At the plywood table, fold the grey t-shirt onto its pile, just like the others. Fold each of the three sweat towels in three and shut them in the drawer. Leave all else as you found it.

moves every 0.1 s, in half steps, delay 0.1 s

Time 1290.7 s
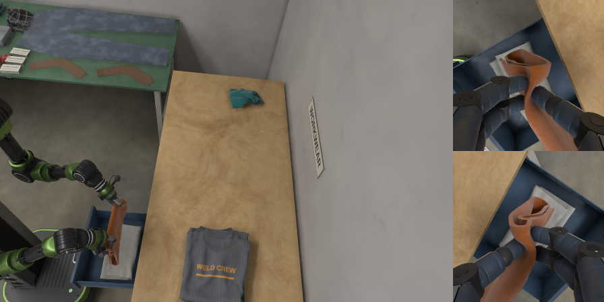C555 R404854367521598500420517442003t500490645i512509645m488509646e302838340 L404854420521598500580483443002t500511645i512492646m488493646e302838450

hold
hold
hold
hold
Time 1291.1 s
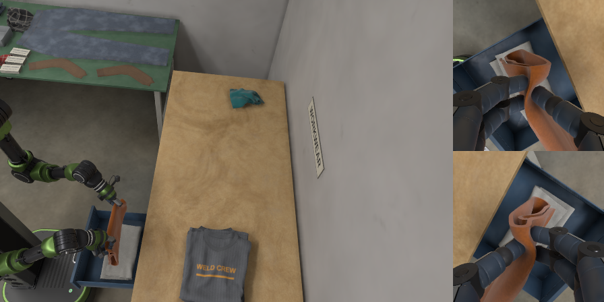C555 R404854367521598500420517442003t500490645i512509645m488509646e302838340 L404854420521598500580483443002t500511645i512492646m488493646e302838450

hold
R496500499 L496500499
R494502499 L494504499
R488508498 L490508498
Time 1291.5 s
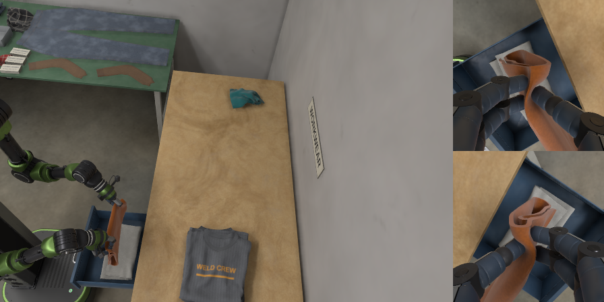C555 R404854367521598500420517442003t500490645i512509645m488509646e301838340 L404854420521598500580483443002t500511645i512492646m488493646e302838450

R484514498 L484514498
R476520496 L478518497
R472526496500502502500 L474524496500502502500
R468532495 L470532495
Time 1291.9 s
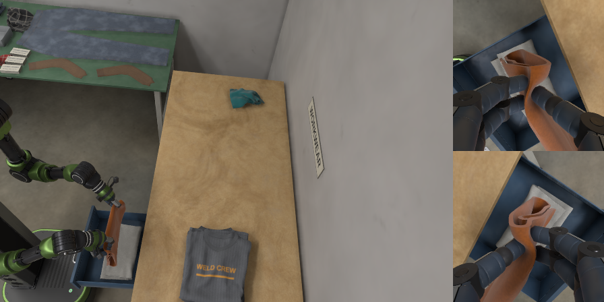C555 R402857367521598500420517442003t500490645i512509645m488509646e299838340 L402857420521598500580483443002t500511645i512492646m488493646e300838451

R464538495 L467538493
R462540494500502502500 L465542493500502502500
R462542494 L465542493
R464544495502502502500 L466542495500502502500
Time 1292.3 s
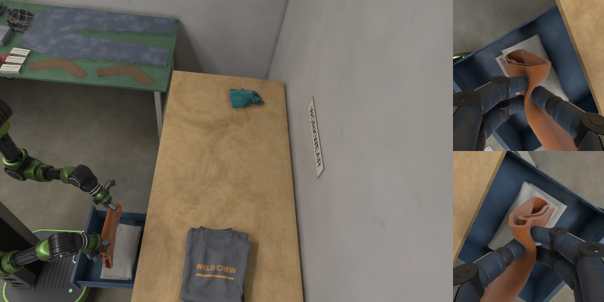C555 R396863366519598500419516443003t500490645i512509645m488510646e292838338 L397863419519598500580484442002t500511645i512492646m488493646e294838453

R466546495 L468544495
R466546497502500502500 L468546497500502502500
R466546497500500502500 L470546497
R466546497500502502500 L468546497499500504500
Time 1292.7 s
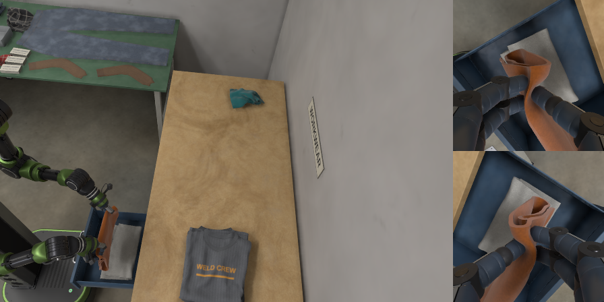C555 R391870365518598500419515444003t500490645i512509645m488510646e285837337 L392870418518598500580485441002t500511645i512492646m488493646e288837455

R466548497500502502500 L470548497
R466550497500502502500 L468550497499500504500
R466550499499502504500 L470550497
R470550499 L472550498
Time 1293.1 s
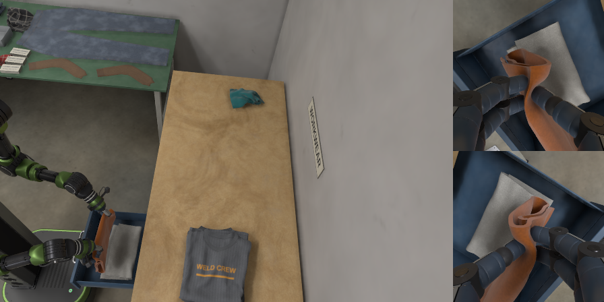C555 R386878365517599500418514445003t500490645i512509645m488510646e279836335 L387878417516599500580487442002t500511645i512492646m488493646e284836457

R472550500502504502500 L474550498500500502500
R476552498502504502500 L478552499
R482550497 L482550499500500502500
R490548498500502502500 L490550498
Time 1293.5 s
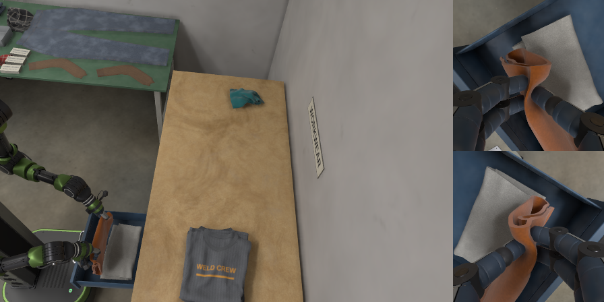C555 R382887365515599500417513446003t500490645i512509645m488510646e275835333 L383887417515599500580488442002t500511645i512492646m488493646e280836458

R498548498 L498546500498500502500
R508546499500502502500 L510546500500498502500
R518544499 L520544499
R531542499 L531544499500498502500
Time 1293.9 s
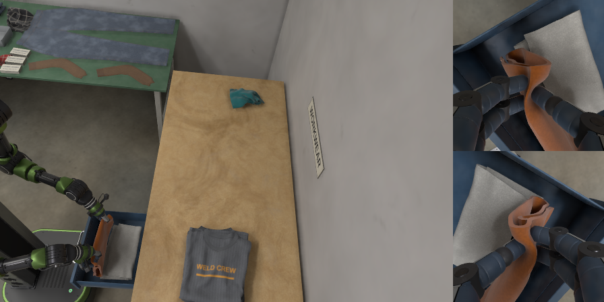C555 R382895364514599499416511447003t500490645i512509645m488510646e275835333 L383894417514599500581489442002t500511645i512492646m488493646e280836458

R539542498502502500500 L536542499
R543542498 L540542500
R543542498502502502500 L543540498500498500500
R540542500 L541540498
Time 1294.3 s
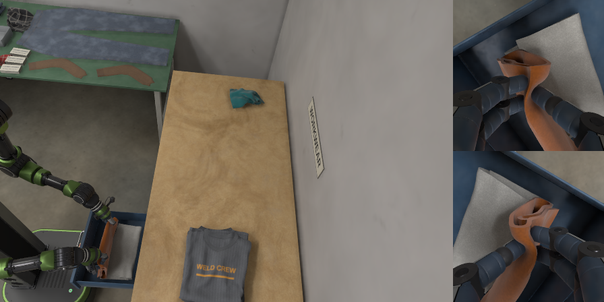C555 R388902364513599500416511448003t500490645i512509645m488510646e281836336 L389902417513599500581489442002t500511645i512492646m488493646e286837456

R539540498 L538540500500498500500
R536540499500502500500 L536542499
R535542499 L535542499500498502500
R535542499500502502500 L535542499
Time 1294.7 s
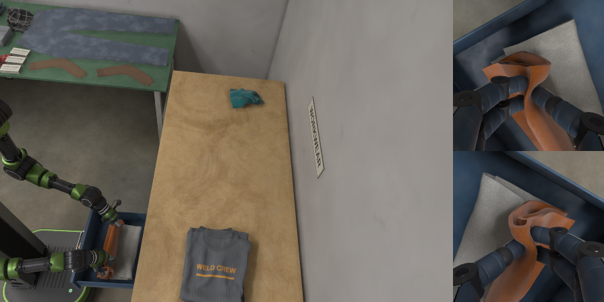C555 R394909364512599500415510448003t500490645i512509645m488510646e289838338 L396909417512599500582490443002t500511645i512492646m488493646e293838453

R535542499500502502500 L535542499500498502500
R535540497 L535540499
R535538497500502500500 L536536499
R535532497 L535532499
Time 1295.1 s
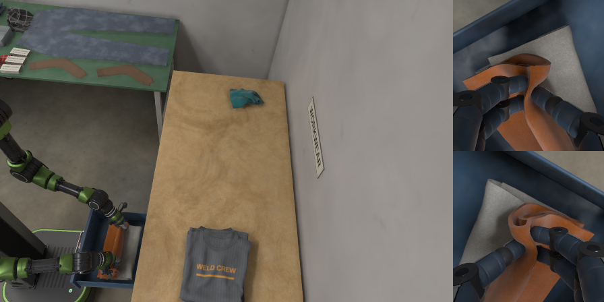C555 R400916364511599500414509449003t500490645i512509645m488510646e296838339 L402916417511599500582491444002t500511645i512492646m488493646e300838451

R533526499 L533526499
R528520500 L529520498
R522514499 L522516499
R516510498 L516510498
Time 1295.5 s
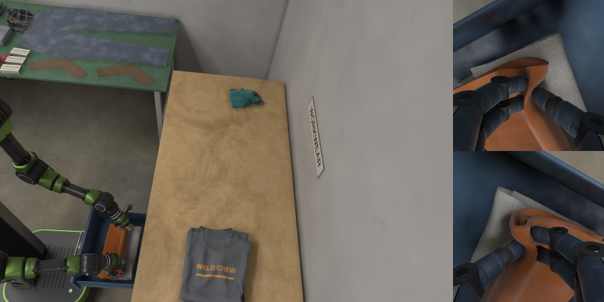C555 R406920364511599500414509449003t500490645i512509645m488510646e303838340 L407920416511599500582491444002t500511645i512492646m488493646e307838449

R510506500 L510506500
R506502501
L502500500
hold
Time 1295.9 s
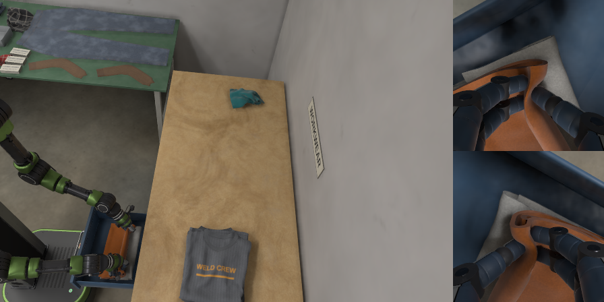C555 R408921364511599500414509449003t500490645i512509645m488510646e306838341 L409921416511599500582491444002t500511645i512492646m488493646e310838448

hold
R500498500 L500498500
R502498500t500521488i500485493m500484492 L504498501500498500500t500478488i500515492m500515492
R506498499t500503496i500500498m500499497 L506498501t500496496i500499498m500499498
R506496499t500486500i500515501m500514500 L506498501t500513500i500484500m500484500
R508496499t500481501i500518502m500518501 L506496501t500518501i500481501m500480501
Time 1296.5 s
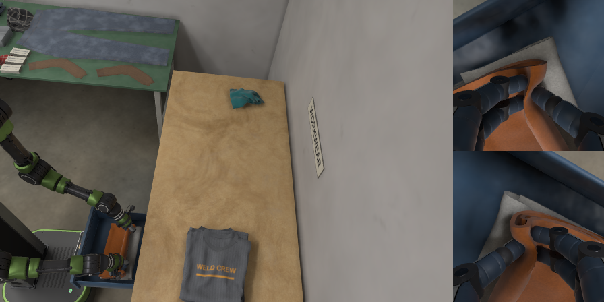C555 R408921364511599500414509449004t500489645i512510645m488510646e307838341 L410921416511599500583491445003t500511645i512491646m488491646e311838448

R508494499t500480501i500519501m500519501 L508494499t500520501i500481501m500480500
R508494501t500490500i500509500m500510500 L508494499t500510501i500491501m500490501
R508492501t500498500i500503500m500503500 L508492499t500503500m500497500
R506492501i500499500m500499500 L506492501t500499500
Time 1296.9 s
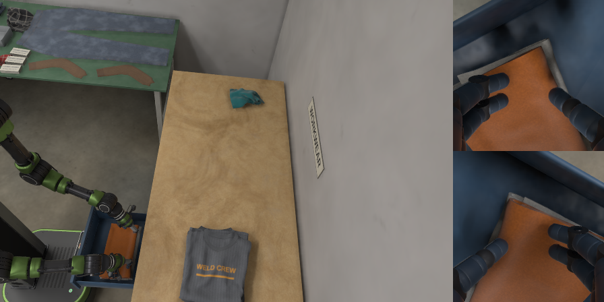C555 R410921364511599500414509449043t500469645i512529646m488529646e308838341 L411921416511599500583491445042t500530645i512471646m488471646e312838447

R504488501 L504488501i500501500m500501500
R502484500 L502482500
R500478500 L500476500
R496470499 L498470500
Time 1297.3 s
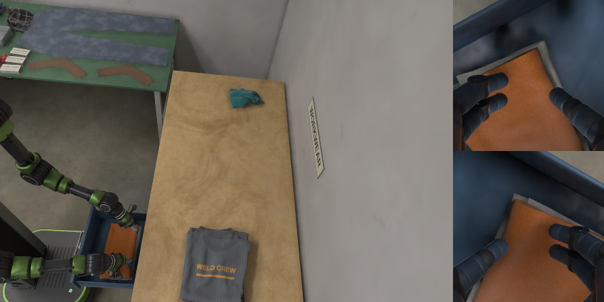C555 R411919364511599500414509449041t500471645i512528647m488528646e309838341 L412919416511599500583491445041t500530645i512472647m488471647e312838447

R496460499 L496462499
R494446499 L494448499
R492434499 L490434500
R486418500 L486416500
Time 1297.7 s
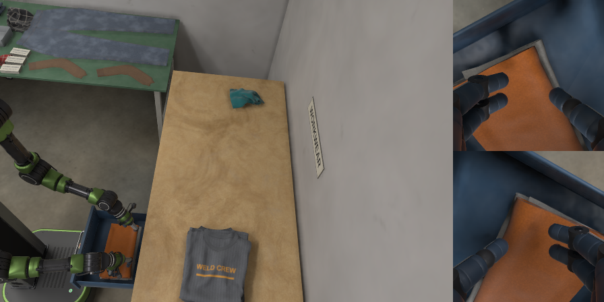C555 R411914364511599500414509449040t500471645i512528647m488528646e307838341 L412914416511599500583491445041t500530645i512472647m488472647e310838448

R482404499 L482402499
R478392501 L478392501
R476386500 L476388500
R476384500 L476384500
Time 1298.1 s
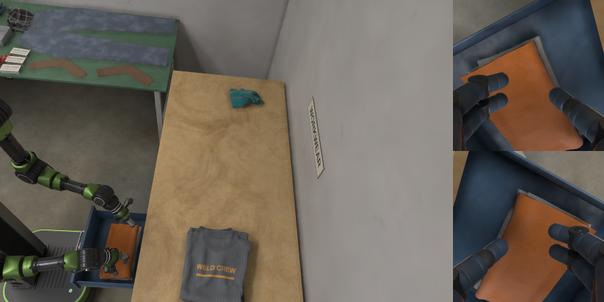C555 R408899363511599500414510449040t500471645i512528647m488528646e302838340 L410899416511599500583491445041t500530645i512472647m488472647e306838449

R474386500 L474386500
R476392500 L476392500
R478400501 L478400501
R480416499 L480416499
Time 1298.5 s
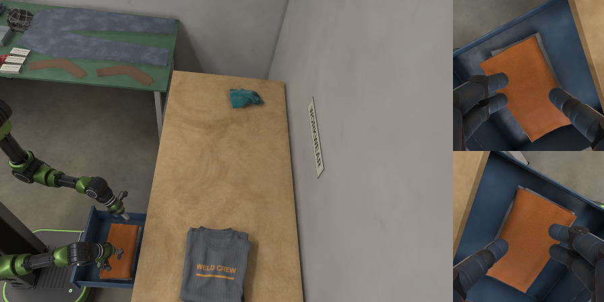C555 R404881363511599500414510449040t500471645i512528647m488528646e298838340 L406881416511599500583490445041t500530645i512472647m488472647e303838450

R484432500 L484432500
R488452500 L488452500
R492468501 L492468501
R494482501 L494482501
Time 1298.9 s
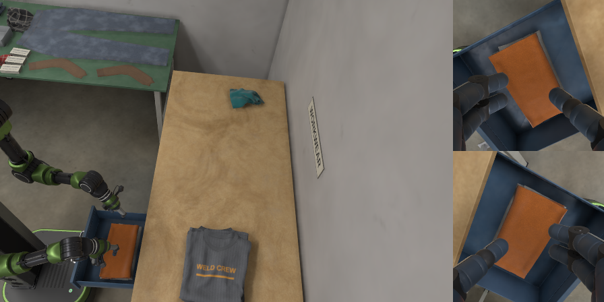C555 R402869363511599500414510450040t500471645i512528647m488528646e298838340 L403869416511599500583491445041t500530645i512472647m488472647e303838450

hold
R498496500 L498496500
hold
hold
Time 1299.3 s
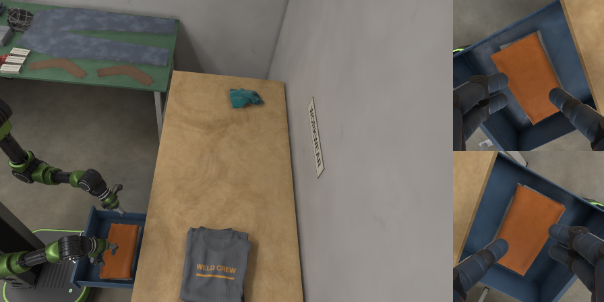C555 R401867363511599500414509449040t500471645i512528647m488528646e299838340 L403867416511599500583491445041t500530645i512472647m488472647e303838450

B501502500
B502509500
B504519501
B506530501
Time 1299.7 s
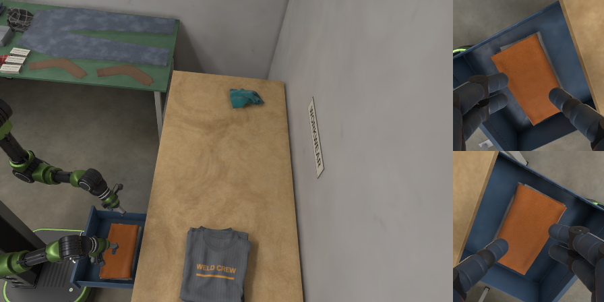C555 R402867365511599500414510450040t500471645i512528647m488528646e299838341 L403867417511599500583491445041t500530645i512472647m488472647e303838451

B509539501
B511548502
B513555502
B514560502
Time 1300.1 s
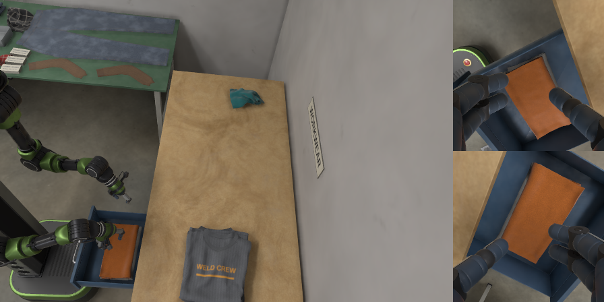C555 R406867383511599500415509449040t500471645i512528647m488528646e303838356 L407867436511599500583491445041t500530645i512472647m488472647e307838466

B514564502
B515568503
B515570503
B515569502
